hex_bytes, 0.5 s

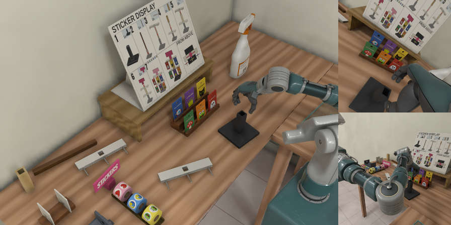R 287 1046 1046, -1 100 -1, -66 0 75, 53, tips 15 13 124, 24 81 125, 6 81 125, -10 40 66, -21 39 59. Base. Camera 1209, 0 72 70, 100 1 0

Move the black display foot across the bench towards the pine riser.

8328228C08007D280F70B800800800800800800800800800800800800800800800800800800
